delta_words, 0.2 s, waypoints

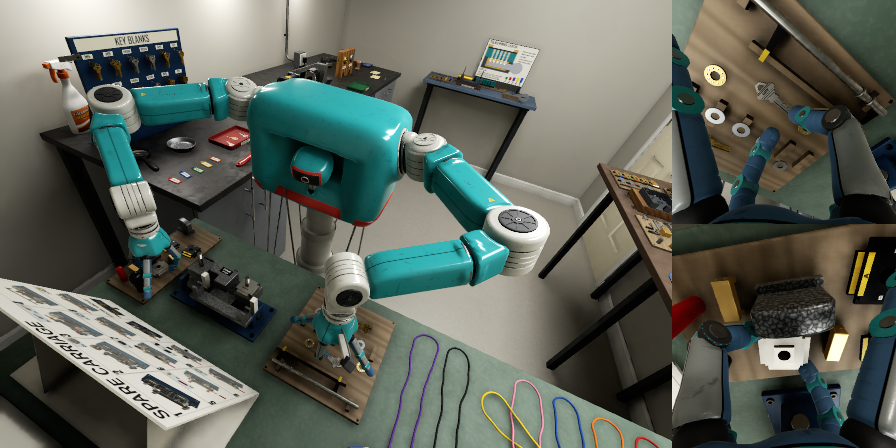R -367 638 520, 1 100 0, 98 -1 19, 41, tips 0 -27 123, 96 0 109, 0 27 123, -96 0 109. L 68 593 316, 0 100 0, -54 0 -84, 16, tips 0 15 123, 94 0 111, 0 -14 123, -94 0 111. Base. Camera 661, 9 64 76, 99 -14 0

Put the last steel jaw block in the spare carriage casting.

R up 3 tipaway 0 close 17t500516494i493500505m500477490r507500505 L right 0 open 1t500500500i503500498m500500500r497500497 B500500500
